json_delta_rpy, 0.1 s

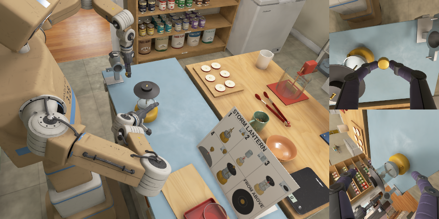R 398 -79 218, 64 49 -58, -66 -4 -75, 118, tips 0 -68 146, 0 67 146. L 420 234 212, 1 0 -100, 16 99 0, 17, tips 0 16 145, 0 -18 146. Base. Camera 100 -731 1059, 34 58 -74, 90 -43 8

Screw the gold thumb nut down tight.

{"right": {"position": {"x": -5.1, "y": 8.9, "z": -4.1}, "rotation": {"roll": 6.4, "pitch": 5.2, "yaw": -4.7}}, "left": {"position": {"x": 3.3, "y": -8.6, "z": 20.7}, "rotation": {"roll": -0.2, "pitch": 0.1, "yaw": 7.3}, "grip": 0.02}}
